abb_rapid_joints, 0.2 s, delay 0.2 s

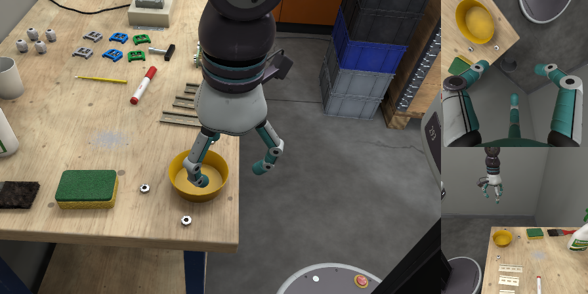R joints -8 34 100 46 -101, 434 55 213, -1 0 -100, -33 94 0, 71, tips 0 -48 123, 34 20 120, -34 20 120. Torso joints 799. Camera 444 342 544, -1 -68 -73, -100 -4 5
MoveAbsJ [-8.1,34.4,100.0,45.9,-101.3], vmax, fine, tool0;
g_MoveTo 71.2;
Set_thumb [0.0,-48.3,123.0];
Set_index [34.0,19.6,120.1];
Set_middle [-34.0,19.6,120.1];
Set_torso [799.0];

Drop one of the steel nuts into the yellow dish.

MoveAbsJ [-4.2,49.5,92.8,37.6,-119.7], vmax, fine, tool0;
g_MoveTo 40.2;
Set_thumb [0.0,-33.4,114.2];
Set_index [19.7,11.6,110.9];
Set_middle [-19.7,11.6,110.9];
